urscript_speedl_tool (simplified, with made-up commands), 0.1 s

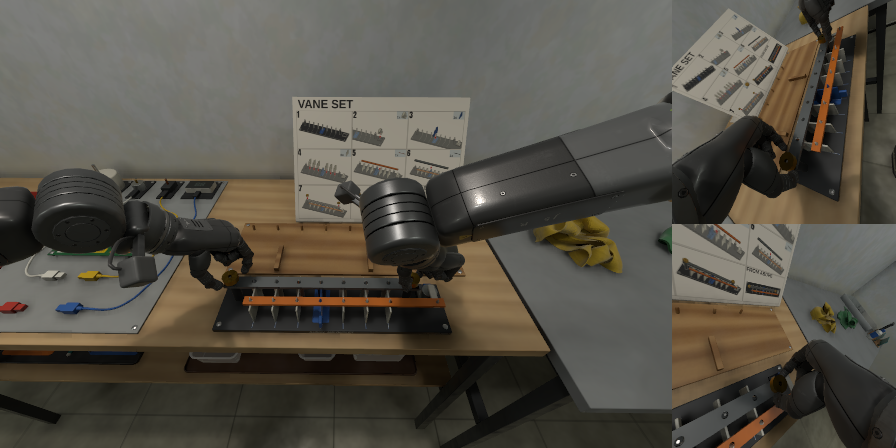R 135 366 269, 0 100 0, 79 0 61, 13, tips 11 27 124, 15 65 126, 7 45 63, -10 42 56, -22 42 51. L -184 368 274, 0 100 0, -74 0 -67, 21, tips 16 -22 124, 15 -72 125, 6 -44 74, -10 -41 66, -22 -39 60. Base. Head 0 32. Camera 1265, 0 67 74, 100 0 0

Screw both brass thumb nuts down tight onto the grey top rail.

right: speedl(in_tool([0.000, 0.000, 0.000, -0.01, 0.01, -0.06]), a=5)
right: rq_move(220)
right: set_thumb([0.000, -0.012, 0.000])
right: set_index([0.002, 0.011, -0.003])
right: set_middle([0.000, 0.000, 0.000])
right: set_ring([0.000, 0.000, 0.000])
right: set_little([0.000, 0.000, 0.000])
left: speedl(in_tool([-0.006, 0.001, 0.003, 0.00, 0.00, 0.00]), a=5)
left: rq_move(199)
left: set_thumb([0.000, 0.000, 0.000])
left: set_index([0.000, 0.000, 0.000])
left: set_middle([0.000, 0.000, 0.000])
left: set_ring([0.000, 0.000, 0.000])
left: set_little([0.000, 0.000, 0.000])
set_base([0.000, 0.000, 0.00])
set_head([0.00, 0.00])
